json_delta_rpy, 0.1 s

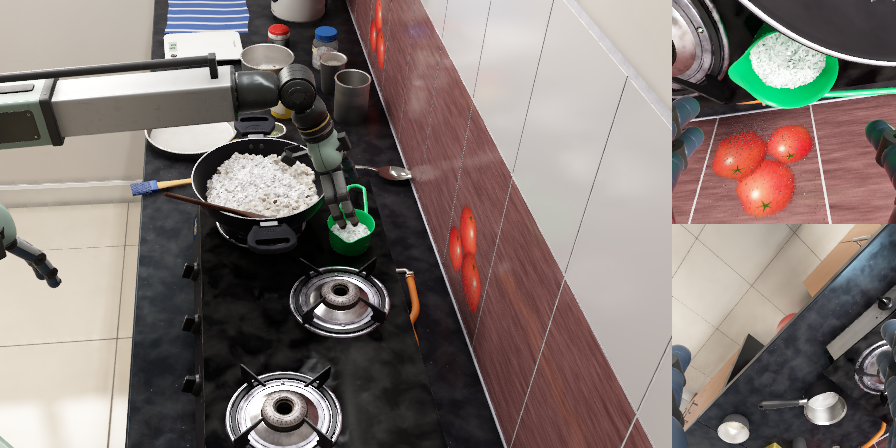R 557 49 403, 1 0 -100, 0 100 0, 126, tips 0 -75 146, 12 74 147, -12 74 147. L 626 700 224, 32 26 -91, -53 85 5, 114, tips 0 66 146, 12 -65 147, -12 -65 147. Camera 1271 -280 1122, -44 64 -64, 80 60 5

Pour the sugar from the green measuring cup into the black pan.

{"left": {"position": {"x": -2.4, "y": 0.1, "z": -8.3}, "rotation": {"roll": -0.4, "pitch": 0.3, "yaw": -0.5}, "grip": 0.90}}
